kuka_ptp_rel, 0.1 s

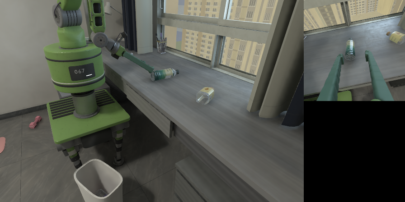R joints -15 40 144 111 55 -3, 388 339 920, 5 81 -59, 100 -7 -2, 97. Torso joints 12. Camera 1323 -187 1279, -75 45 -49, 52 85 -1

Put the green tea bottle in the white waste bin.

PTP_REL {A1 -3.58, A2 -1.06, A3 0.02, A4 3.19, A5 -0.26, A6 0.95}
